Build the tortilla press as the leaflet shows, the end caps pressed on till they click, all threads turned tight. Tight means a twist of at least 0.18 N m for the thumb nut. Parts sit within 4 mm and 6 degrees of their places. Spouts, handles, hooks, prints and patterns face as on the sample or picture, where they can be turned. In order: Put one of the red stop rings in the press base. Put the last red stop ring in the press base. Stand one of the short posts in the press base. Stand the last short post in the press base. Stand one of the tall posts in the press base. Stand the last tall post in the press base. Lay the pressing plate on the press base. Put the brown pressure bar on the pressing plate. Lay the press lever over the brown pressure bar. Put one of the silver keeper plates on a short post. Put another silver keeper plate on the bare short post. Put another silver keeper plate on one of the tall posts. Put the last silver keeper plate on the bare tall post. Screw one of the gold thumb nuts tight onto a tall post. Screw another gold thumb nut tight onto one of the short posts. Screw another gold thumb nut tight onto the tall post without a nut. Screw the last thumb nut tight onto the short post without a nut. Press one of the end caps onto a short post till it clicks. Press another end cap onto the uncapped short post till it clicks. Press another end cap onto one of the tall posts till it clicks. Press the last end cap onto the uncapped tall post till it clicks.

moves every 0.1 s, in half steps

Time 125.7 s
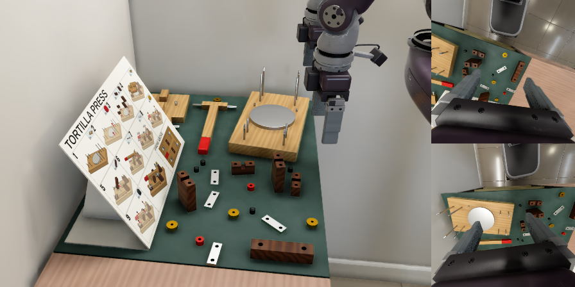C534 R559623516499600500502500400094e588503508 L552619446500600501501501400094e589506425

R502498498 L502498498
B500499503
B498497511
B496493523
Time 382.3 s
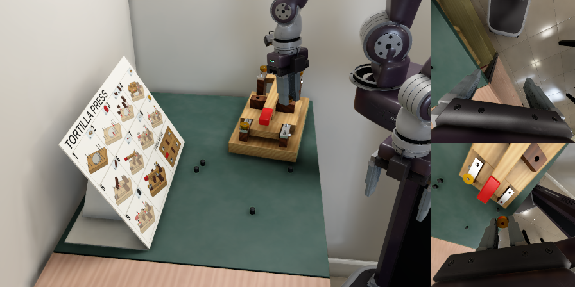C534 R545640511508599488582500557024e579526512 L585648421500600501573501432094e627536433

R502542500e502544500 L502542500e500544500
R502540500e504544499 L502540500e502544500
R502542500e502544500 L502542500e502544500
R502542500e502544500 L502544500e500546500
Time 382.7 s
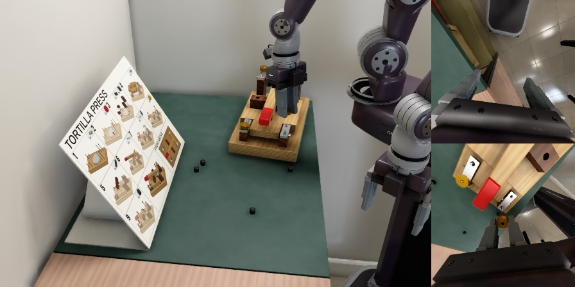C534 R545650511508599488582500557024e579535511 L585658421500600501573501432094e627545433

R502538500e506542499 L502538500e504542501
R502524500e512532498 L502524500e508532503
hold
hold
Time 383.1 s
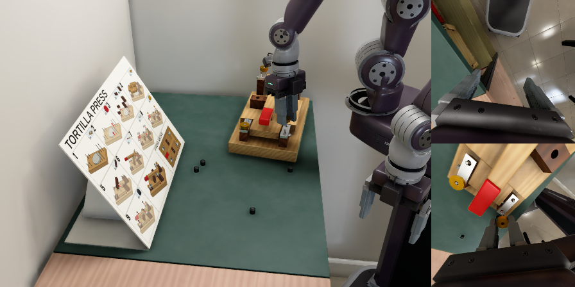C534 R545654511508599488582500557024e580542511 L585663421500600500573501432094e628552433

hold
L502502500
hold
R502502498
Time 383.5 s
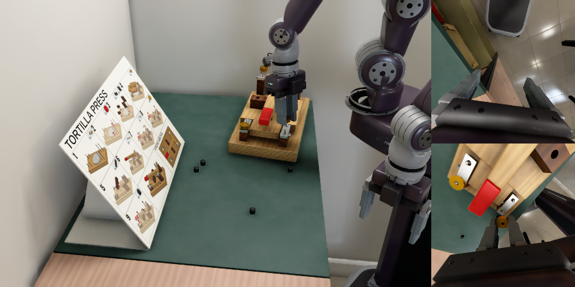C534 R545654511508599488582500557024e580542511 L585663421500600501573501432094e628552433

R504512497498500500500
R504520497
R502524500498502502500e475508505
R500524500e471504506 Le498500498
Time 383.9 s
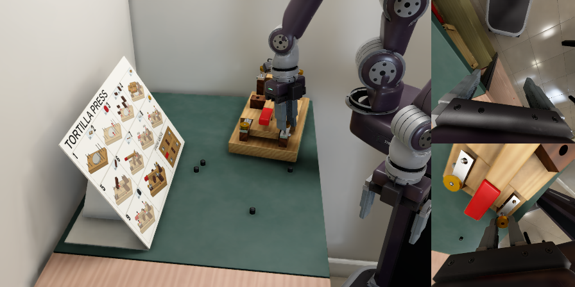C534 R545659510508599487583501556024e577543512 L585663421500600501573501432094e628551433

R502518500
R502514500
R502514500
R502514500
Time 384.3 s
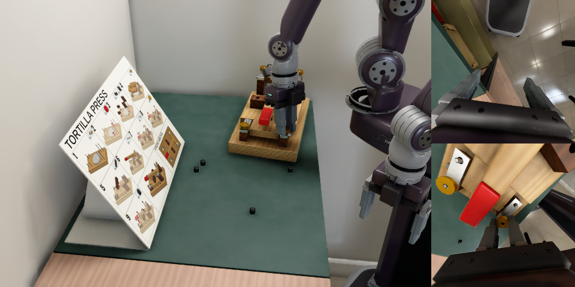C534 R545663510508599487583501556024e572544513 L585663421500600501573501432094e627551433

hold
hold
hold
R502502500500500500510
R502502500500500500508
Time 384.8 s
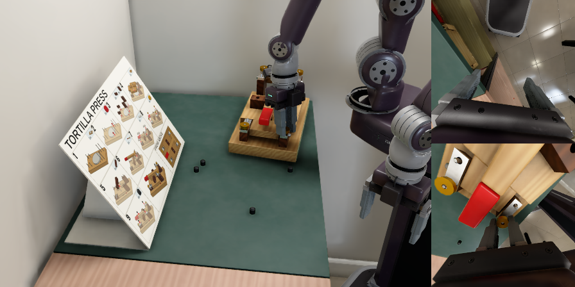C534 R545663510508599487583501556026e572545513 L585663421500600501573501432094e627551433

hold
hold
hold
hold
R500496500507500505500
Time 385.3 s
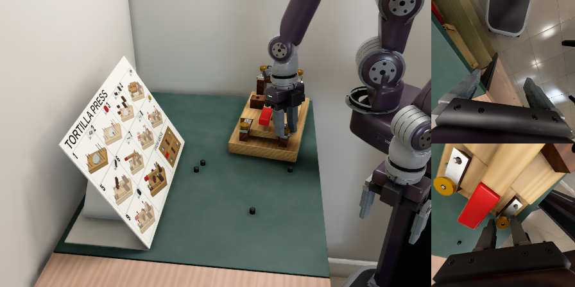C534 R545663510508599487583501556032e571545513 L585663421500600501573501432094e627551433

R499496504513500510500
R499496506518500512500
R499498506518500512500
R500498502513500508500
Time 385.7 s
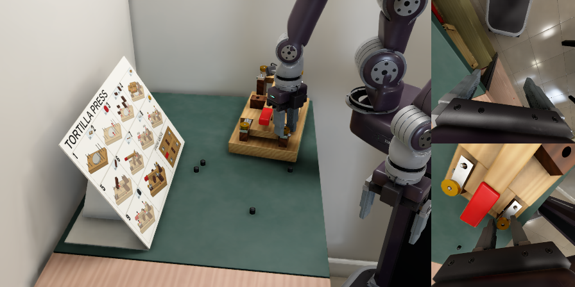C534 R544663511502600496583501556032e574543510 L585663421500600500573501432094e627551433

hold
hold
hold
R500498502500498500468
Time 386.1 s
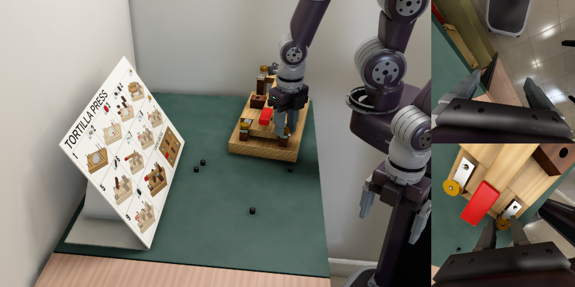C534 R544663511499600501583500556032e575543510 L585663421500600501573501432094e627551433

R498498502500502500500
R500498502500524500500
R500498502498550500500
R500498502500582500500
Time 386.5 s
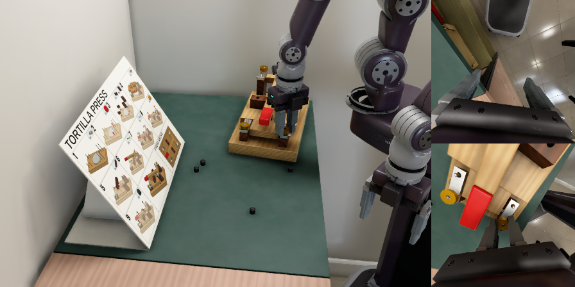C534 R544663512500600500594500535024e575543510 L585663421500600501573501432094e627551433

R500498502500606500500
R500498502500618502500
R500498502500620502500
R500498502500618500500
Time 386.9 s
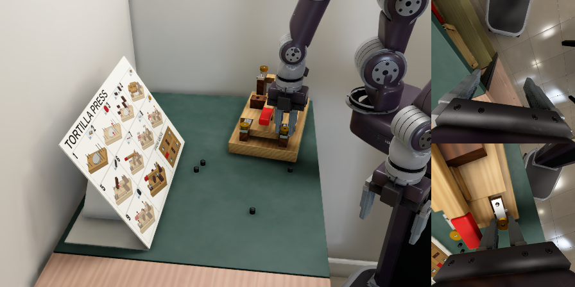C534 R544663512499600500589501455024e575543510 L585663421500600501573501432094e627551433

R500498502500620500500
R500498502500620502500
R500498502500618500500
R500498502500620500500
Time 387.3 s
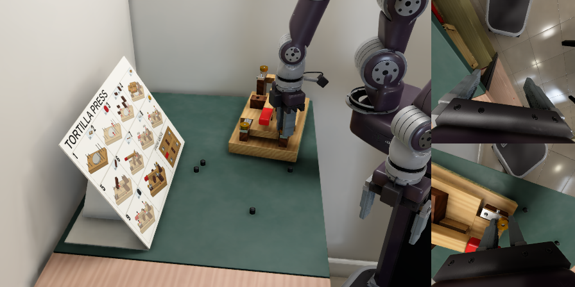C534 R544663512499600500524500403024e575543510 L585663421500600501573501432094e627551433

R500498502500620500500
R500498500500620500500
R500498500500620500500
R500498500500620500500
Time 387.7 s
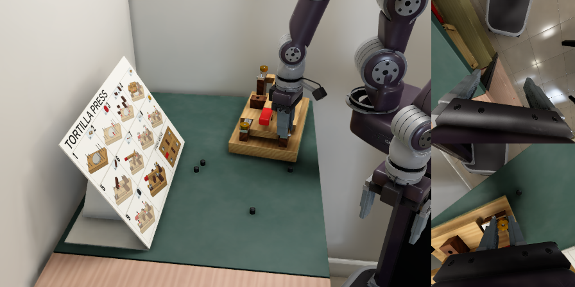C534 R544663512499600500442500418024e574543510 L585663421500600501573501432094e627551433

R500498500500620500500
R500498500500618500500
R500500500500618500500
R500500500500620500500
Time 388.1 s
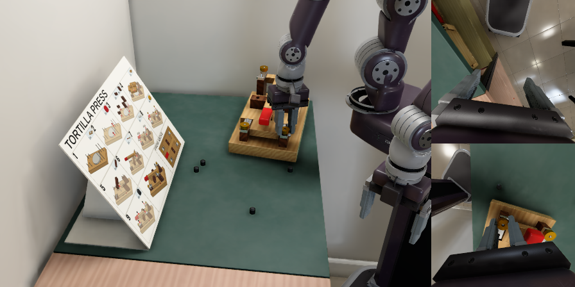C534 R544663512499600500401499490024e574543510 L585663421500600501573501432094e627551433

R500500500500620500500
R500500500500620500500
R500500500500620500500
R500500500500618500500
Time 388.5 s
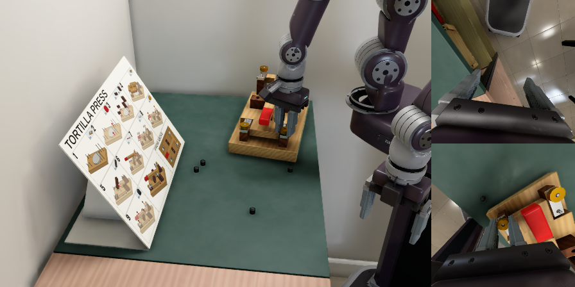C534 R544663512499600500427499568024e574543510 L585663421500600501573501432094e627551433

R500500500500616500500
R500500500500596500500
R500500500500572500510
R500500500500538500508
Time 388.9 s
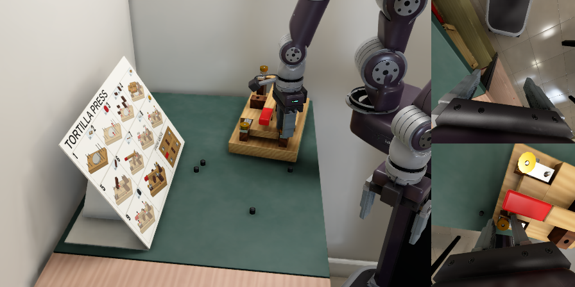C534 R544663512499600500480500598034e574543510 L585663421500600501573501432094e627551433

R500498500500514500500
R502498500
R504498499500496500500
R504498499500476500500
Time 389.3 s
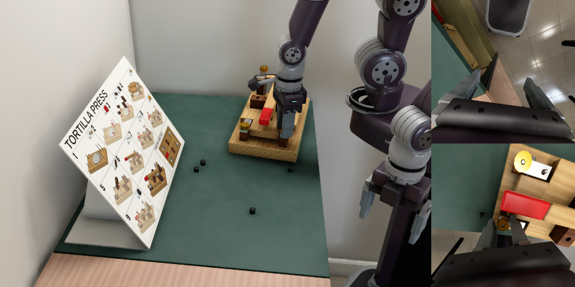C534 R544663512499600500480500598032e574543510 L585663421500600501573501432094e627551433

R502498500500450500500
R502498500500418500500
R502498500500394500500
R502498500500384500500
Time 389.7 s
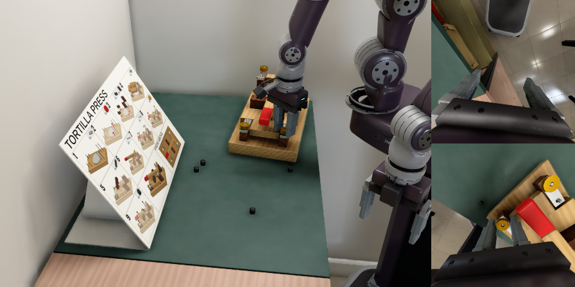C534 R544663512499600500427499568032e574543510 L585663421500600501573501432094e627551433

R502498500500380500500
R502498500500378500500e506504499
R502500500500380500500
R502498500500380500500
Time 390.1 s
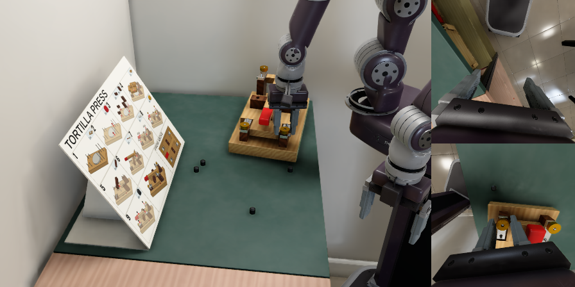C534 R544663512499600500401499488032e575544510 L585663421500600501573501432094e628552433

R502498500500380500500
R502498500500380500500
R502500500500380500500
R502498500500380500500
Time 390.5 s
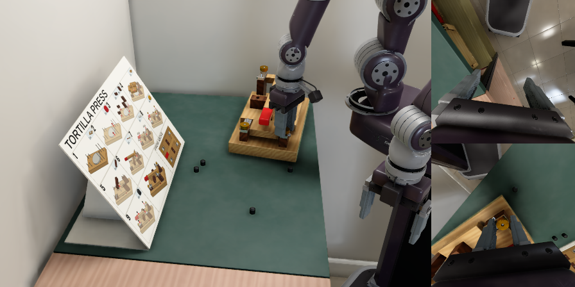C534 R544663512499600500444500417032e575543510 L585663421500600501573501432094e628552433

R502498502500380500500
R502498502500378500500
R502500500500380500500
R502498500502380500500
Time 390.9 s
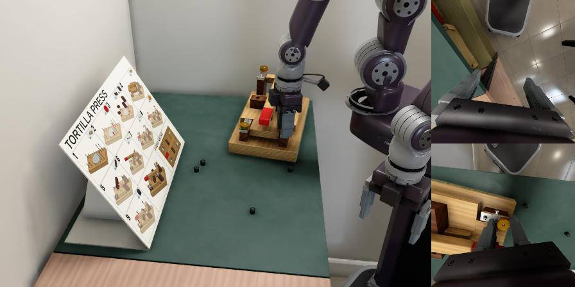C534 R544663512499600500526500403032e575543510 L585663421500600501573501432094e628552433

R502498500502378500500
R502498500500378500500
R502500500500380500500
R502498500500382500500
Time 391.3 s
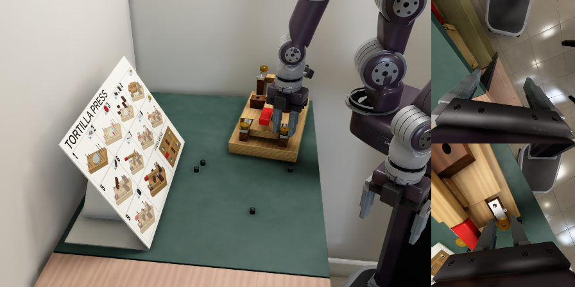C534 R544663512499600500585501448032e574543510 L585663421500600501573501432094e628552433

R502498500500382500500
R502498500500404500500
R502498500500430502500
R502498500500462502500
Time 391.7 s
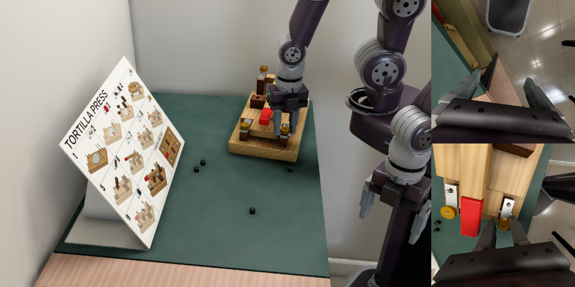C534 R544663512499600500598501519032e574543510 L585663421500600501573501432094e628552433

R502498500500486500500
hold
hold
R504500499500502500468
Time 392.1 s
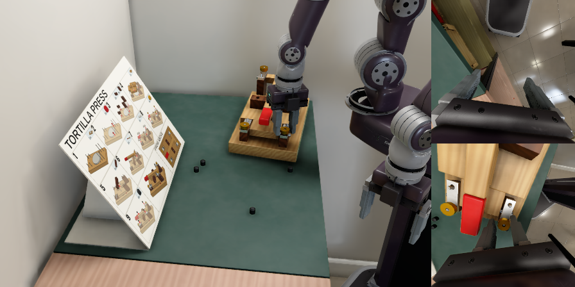C534 R544663512499600500598501521032e574543510 L585663421500600501573501432094e628552433

R504498499500504500500
R504498499500524500500
R502498498500550502500
R502498498500582502500
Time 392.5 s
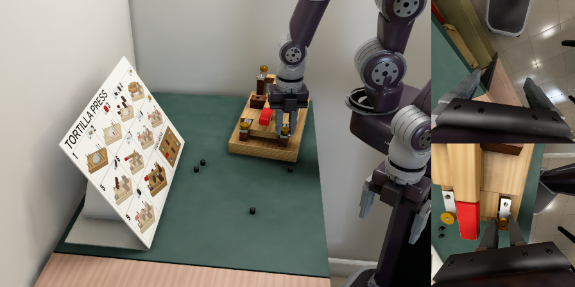C534 R544663512499600500600501497024e574543510 L585663421500600500573501432094e628552433

R502498498500606500500
R502498498500618500500
R502498498500622500500
R502498498500620500500
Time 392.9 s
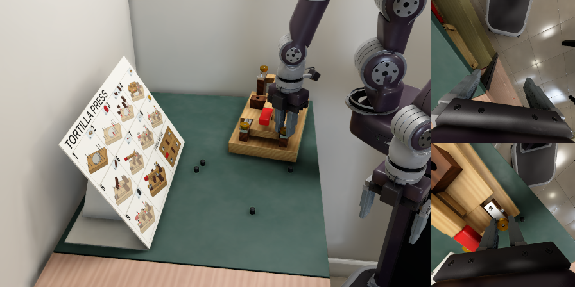C534 R544663512499600500565501424024e574543510 L585663421500600500573501432094e628552433

R502498500500622502500
R500498500500620502500
R500498500500620500500
R500498500500620500500
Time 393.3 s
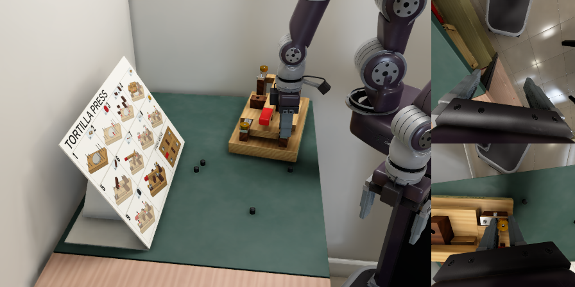C534 R544663512500600500484500401024e574543510 L585663421500600501573501432094e628552433

R500498500500620502500
R500498500500622502500
R500498500500620500500
R500498500500620500500
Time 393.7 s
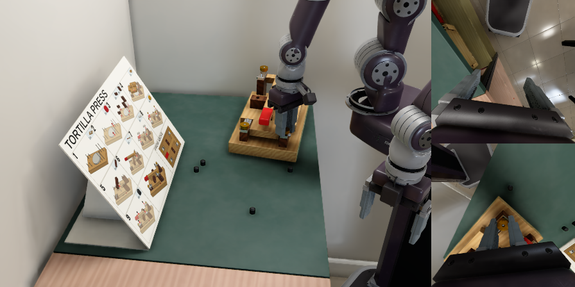C534 R544663512499600500415499448024e574543510 L585663421500600501573501432094e628552433

R500498500500618500500
R502498500500622500500
R502498500500622500500
R502498500500620500500
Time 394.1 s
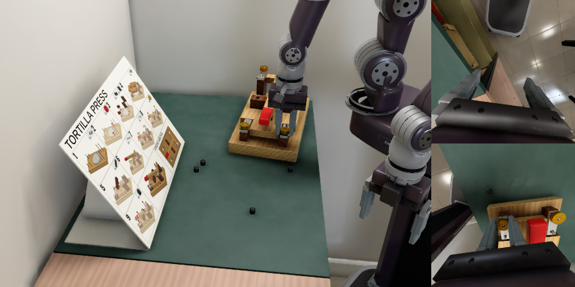C534 R544663512499600500405499532024e574543510 L585663421500600501573501432094e628552433

R502498500500620500500
R502498500500620500500
R502498500500616500500
R502498500500596500500
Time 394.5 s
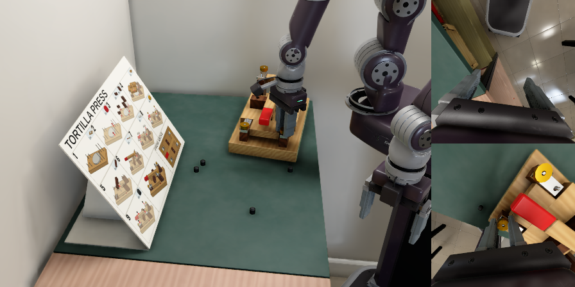C534 R544663512499600500460500591024e574543510 L585663421500600501573501432094e628552433

R502498500500570500510
R502498500500538500508
R502498500500514500500
hold
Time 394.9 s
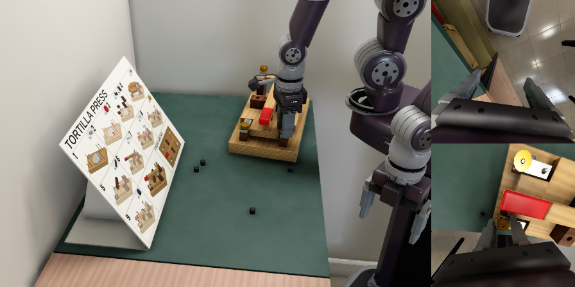C534 R544663512499600500483500599032e574543510 L585663421500600501573501432094e628552433

R502498500500496500500
R502498500500476500500
R502500500500450500500
R502500500500418500500
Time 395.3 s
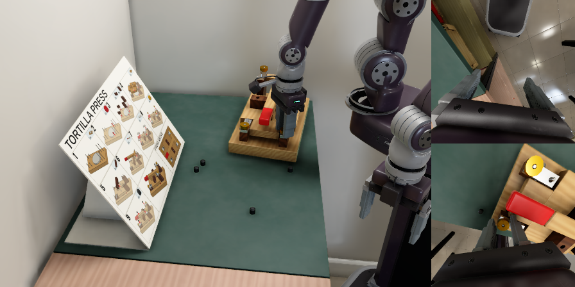C534 R544663512499600500460500591032e574543510 L585663421500600501573501432094e628552433

R502498500500394500500
R502498500500382500500
R504498499500380500500
R504498499500378500500
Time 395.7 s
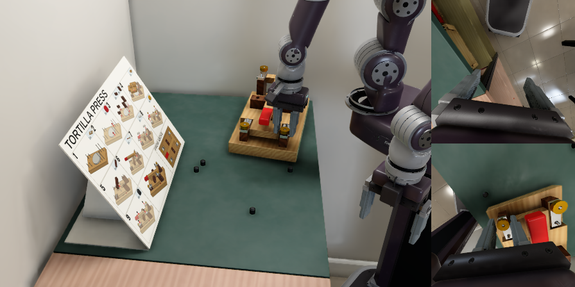C534 R544663512499600500405499531032e574543510 L585663421500600501573501432094e628552433

R502498500500380500500
R500498500500380500500
R502498500500380500500
R502498500500378500500
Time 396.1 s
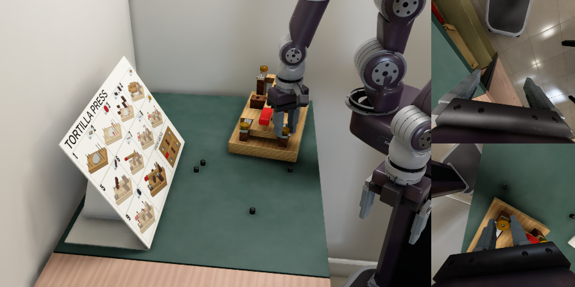C534 R544663511499600500415499448032e574543510 L585663421500600501573501432094e628552433

R502498500500378500500
R502498500500380500500
R502500500500380500500
R502500500500380500500
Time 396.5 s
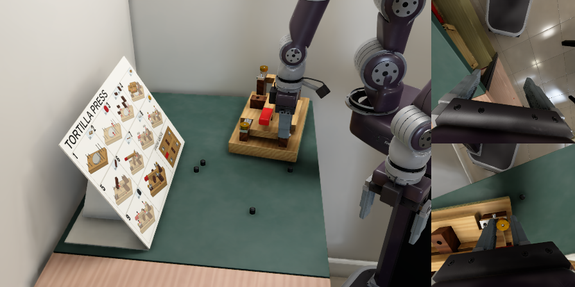C534 R544664511499600500484500401032e574543510 L585663421500600501573501432094e628552433

R502498502500382500500
R502498502500380500500
R502498500502380500500
R502498500502378500500
